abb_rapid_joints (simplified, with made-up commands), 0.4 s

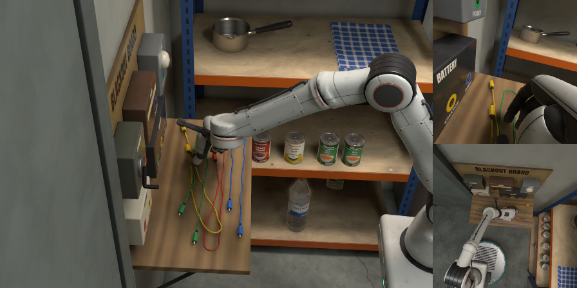R joints 9 28 99 -73 52 120, 714 -237 38, 38 -6 -92, -8 -100 3, 11, tips 24 44 155, 25 90 157, 9 62 106, -15 57 94, -30 56 85. Torso joints 481. Base. Camera 492 1005 1160, 10 -75 -65, -99 -14 1
MoveAbsJ [9.1,28.4,98.7,-72.6,51.6,120.3], v10, fine, tool0;
g_MoveTo 10.8;
Set_thumb [24.2,43.5,154.9];
Set_index [25.0,89.8,156.7];
Set_middle [8.8,61.6,105.7];
Set_ring [-14.5,56.8,93.9];
Set_little [-30.0,55.6,84.6];
Set_torso [481.2];
Set_base [0.0,0.0,0.0];

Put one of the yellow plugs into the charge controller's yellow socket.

MoveAbsJ [8.5,31.4,94.6,-73.8,63.1,128.8], v80, fine, tool0;
g_MoveTo 10.7;
Set_thumb [24.1,42.7,155.0];
Set_index [24.1,89.1,157.0];
Set_middle [8.7,62.2,105.7];
Set_ring [-14.7,56.9,94.0];
Set_little [-30.1,55.7,84.4];
Set_base [-0.1,-0.1,0.0];
